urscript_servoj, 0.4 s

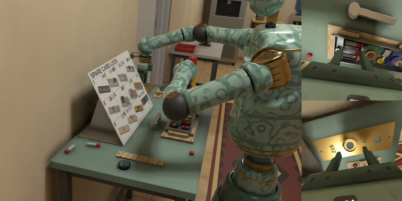R joints 98 30 -116 51 130 -83 42, 623 -316 56, 1 -1 -100, 2 -100 1, 66. L joints 70 24 -81 119 110 -124 134, 355 59 59, -1 1 -100, 0 -100 -1, 49. Torso joints 324. Base. Camera 208 1251 613, 21 -90 -37, -96 -26 8
servoj([1.7135, 0.5187, -2.0299, 0.8949, 2.2768, -1.4497, 0.7251]) # right
rq_move(103) # right
servoj([1.2266, 0.4237, -1.4119, 2.0749, 1.9285, -2.1657, 2.3442]) # left
rq_move(142) # left
set_torso([0.324])
set_base([0.000, 0.000, 0.0000])

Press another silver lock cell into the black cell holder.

servoj([1.1968, 0.4230, -1.4159, 2.0617, 1.8865, -2.1528, 2.3218]) # left
rq_move(165) # left
set_base([0.000, 0.000, 0.0001])
